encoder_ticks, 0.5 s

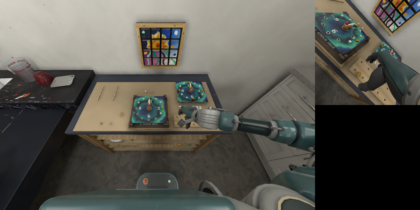R joints 68 69 -98 133 28 -56 69, 418 -160 901, 0 1 -100, 97 24 0, 80, tips 15 0 124, 24 93 125, 6 96 125, -10 40 66, -22 39 59. Torso joints 742. Base. Head 0 54. Camera 126 -5 1454, 59 0 -81, 0 -100 0
2823,2836,928,3565,2367,1407,2838,80,15,0,124,24,93,125,6,96,125,-10,40,66,-22,39,59,742,0,0,2048,2047,2661

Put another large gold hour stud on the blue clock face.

2791,2811,932,3556,2320,1359,2915,36,15,22,124,24,71,125,6,73,125,-10,41,66,-21,39,59,742,0,0,2048,2048,2662
